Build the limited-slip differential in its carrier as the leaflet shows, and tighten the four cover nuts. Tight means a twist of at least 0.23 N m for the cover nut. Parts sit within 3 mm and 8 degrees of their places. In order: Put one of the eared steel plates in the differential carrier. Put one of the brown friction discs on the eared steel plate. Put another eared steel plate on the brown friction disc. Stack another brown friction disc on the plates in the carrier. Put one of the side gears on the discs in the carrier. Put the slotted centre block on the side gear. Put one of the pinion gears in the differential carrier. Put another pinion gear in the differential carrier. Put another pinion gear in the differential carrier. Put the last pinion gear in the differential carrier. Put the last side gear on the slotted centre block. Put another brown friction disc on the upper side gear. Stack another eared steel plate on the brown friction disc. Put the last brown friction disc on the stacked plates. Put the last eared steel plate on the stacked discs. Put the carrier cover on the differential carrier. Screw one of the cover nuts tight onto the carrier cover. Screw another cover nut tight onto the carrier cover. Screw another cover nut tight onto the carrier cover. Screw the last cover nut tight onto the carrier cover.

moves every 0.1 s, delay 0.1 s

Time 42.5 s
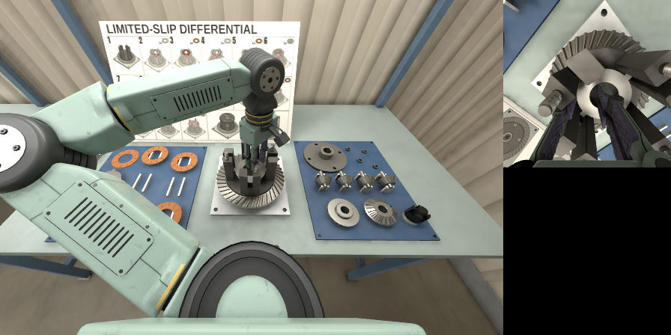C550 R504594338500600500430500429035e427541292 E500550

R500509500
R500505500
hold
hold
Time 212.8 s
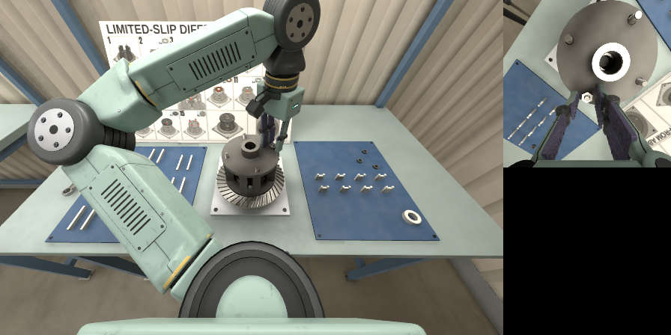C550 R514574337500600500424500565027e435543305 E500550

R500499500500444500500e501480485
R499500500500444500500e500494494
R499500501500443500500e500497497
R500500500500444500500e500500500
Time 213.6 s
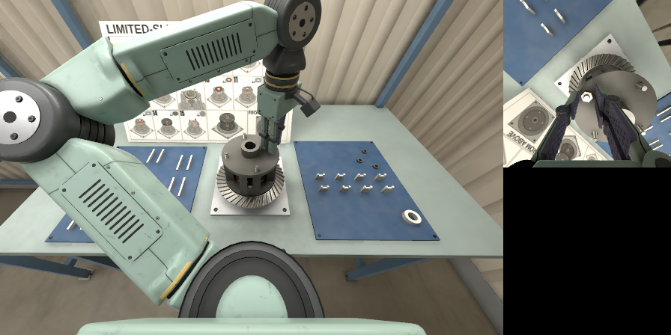C550 R514573337500600500435500424027e436534298 E500550

R500500500500444500500e500500499
R500500500500443500500e499502501
R500500500500443500500e499502501
R500500500500443500500e500500500
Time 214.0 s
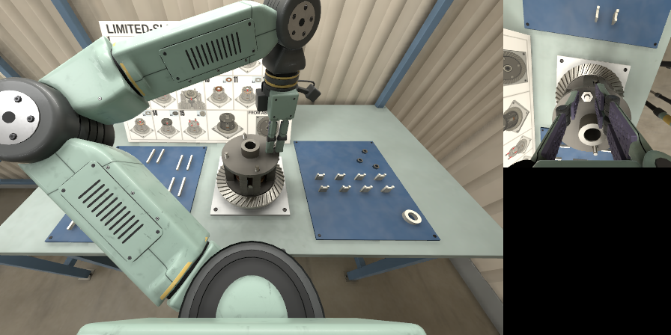C550 R514573337500600500524500403027e435534298 E500550

R500500500500444500500e500498498
R500500500500444500500e500500500
R500500499500443500500e500501501
R500500500500443500500e500502501
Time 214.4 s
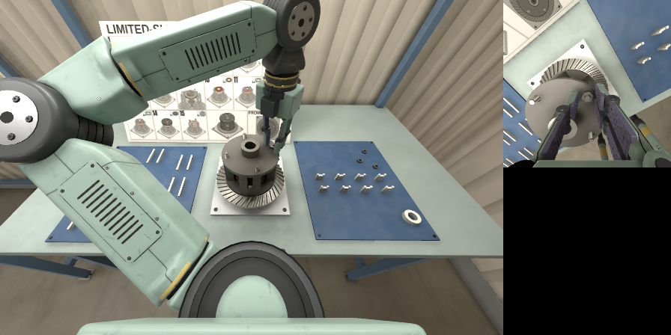C550 R514573337500600500587500451027e435534298 E500550

R500500500500442501500e500500500
R500500500500442500500e501497498
R500500500500443500500e500499500
R500500500500443500500e500501501
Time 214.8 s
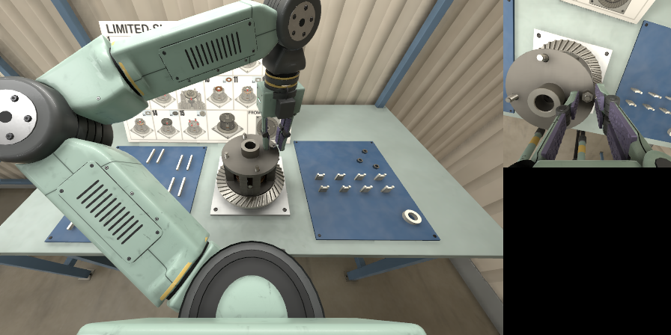C550 R514573337500600500594500534027e435533298 E500550

R500500500500446500500e500503503
R500500500500453500500e501497498
R500500500500465500500e501496497
R500500500500480500500
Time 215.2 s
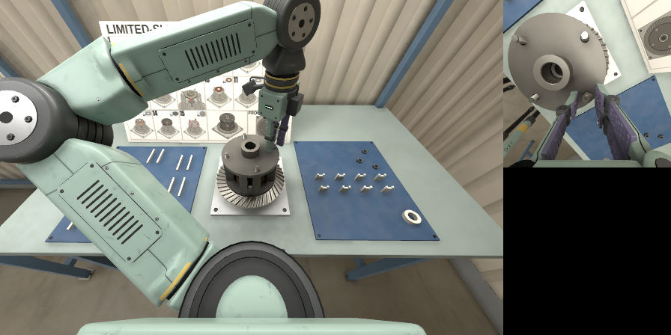C550 R514573337500600500548500588027e435533298 E500550

Re500501501
hold
hold
R500500500500500500485
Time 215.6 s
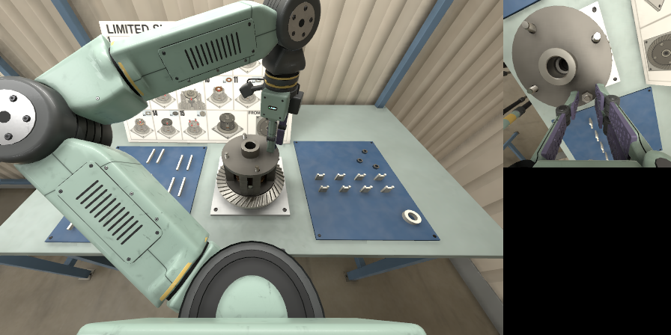C550 R514573337500600500538500593027e435533297 E500550

hold
hold
hold
hold
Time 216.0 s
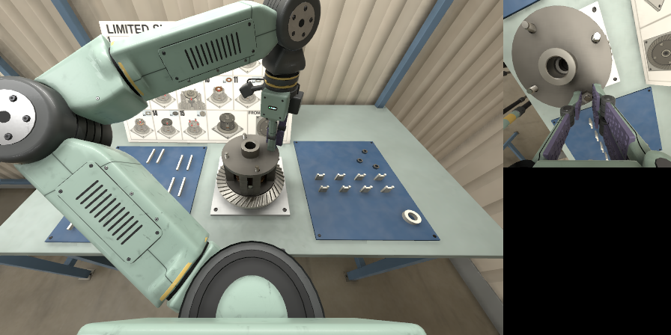C550 R514573337500600500538500593017e435533297 E500550

hold
R500500499500504500493
R500500499500524500500
R500500499500545500500
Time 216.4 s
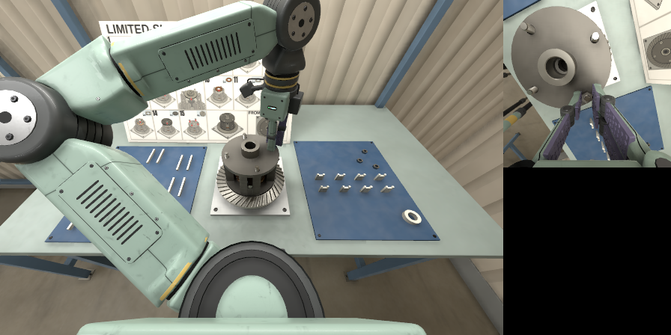C550 R514573337500600500543500590017e435533298 E500550

R500500499500556500500
R500500499500558500500e501519514
R500500499500558500500e501505504
R499500499500559500500e500499499
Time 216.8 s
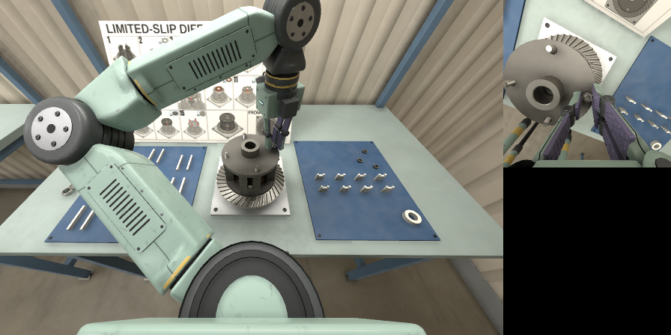C550 R514573337500600500594500533017e435542305 E500550

R499500499500558500500e500498499
R499500499499557501500e501501502
R499500499500559501500e501501501
R499500499500558500500e500498498
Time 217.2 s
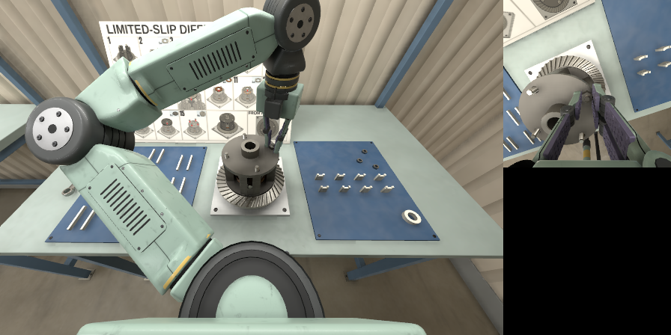C550 R514574337500600500592500461017e435543305 E500550

R499500499500557500500e500499499
R499500499499558501504e500499500
R499500499499559501500e500501501
R499500499500559501500e500498499
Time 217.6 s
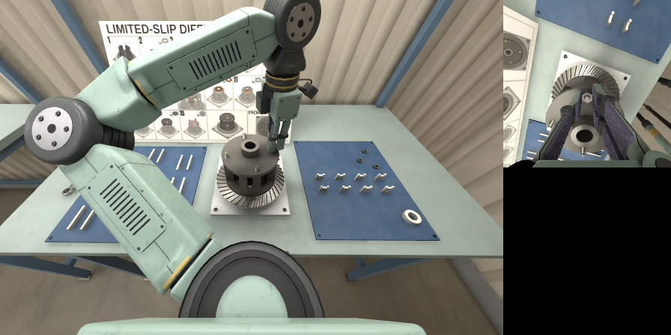C550 R514573337500600500521500402017e435542305 E500550

R498500500500557500500e499497497
R498500500500557500500e499502500
R498500500500557501500e500502501
R499500500500559501500e500499500
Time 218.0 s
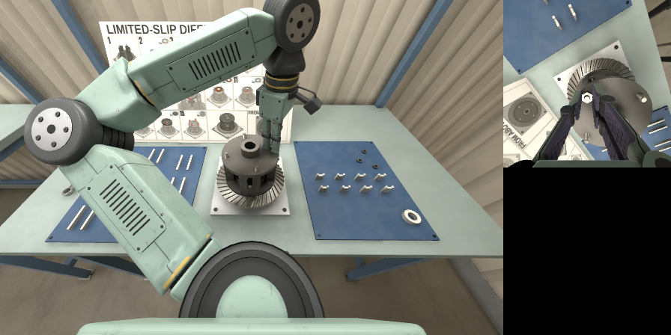C550 R514574337500600500441500419017e435543305 E500550

R499500500500557501500e500497498
R499500500500558500500e500497498
R499500500500558500500e501501501
R499500500500557501500e500502502
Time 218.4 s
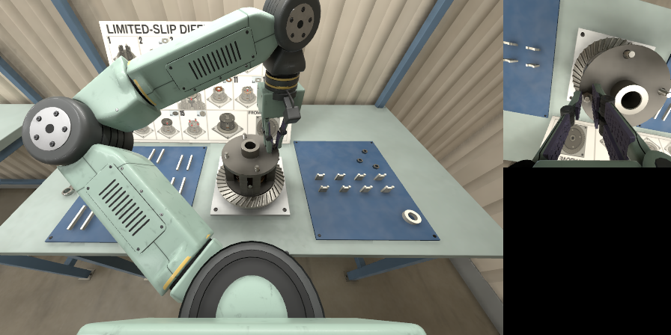C550 R514574337500600500401500490017e435542304 E500550

R499500500500558501500e501501501
R499500500500556500500e501506504
R499500500500545500500
R500500500500533500510
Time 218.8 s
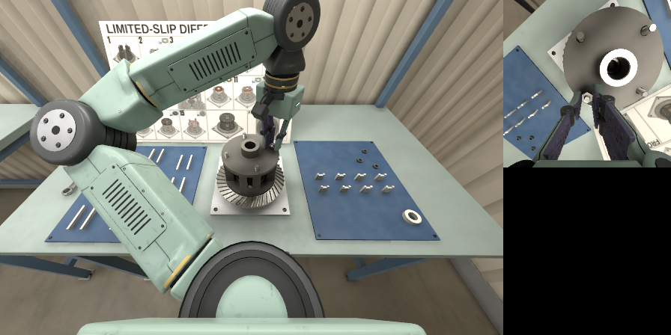C550 R514573337500600500424500565017e435544305 E500550

R500500500500517500500
hold
hold
hold
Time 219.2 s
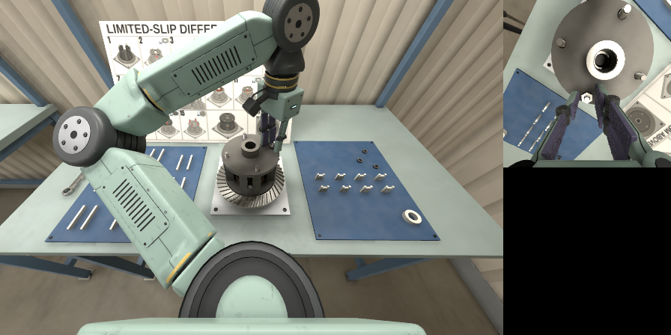C550 R514573337500600500440500580027e436548309 E500550

hold
R500500500500476500500e498484489
R500500500500451500500
R499499500500440500500
R500499500500440500500e500466475
